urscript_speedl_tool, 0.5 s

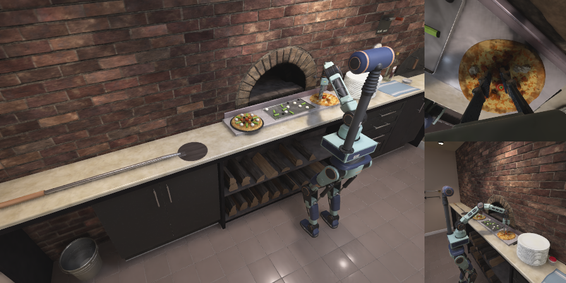R 935 988 1946, 0 100 -1, 29 1 96, 27. Base. Camera 1030, -3 60 80, 100 5 0

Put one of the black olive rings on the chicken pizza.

speedl(in_tool([0.007, -0.002, -0.027, 0.00, 0.00, 0.01]), a=5)
rq_move(205)
set_base([0.000, 0.000, 0.000])
